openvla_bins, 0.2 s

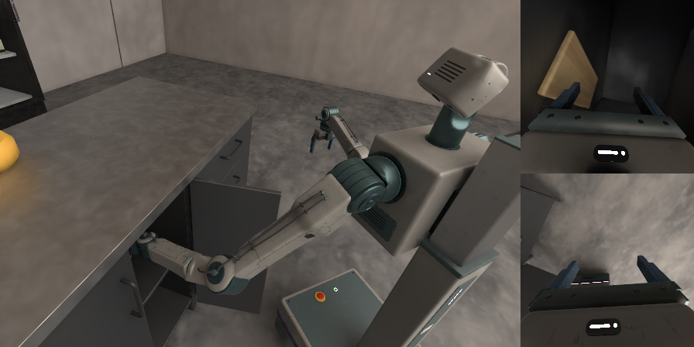R 330 -133 1544, -9 81 58, 89 -19 41, 110. L -589 256 1018, -98 5 20, -15 -82 -55, 100. Camera 951, 10 -81 -58

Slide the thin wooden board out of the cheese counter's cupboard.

128 128 128 128 128 128 255 107 129 134 127 131 123 232
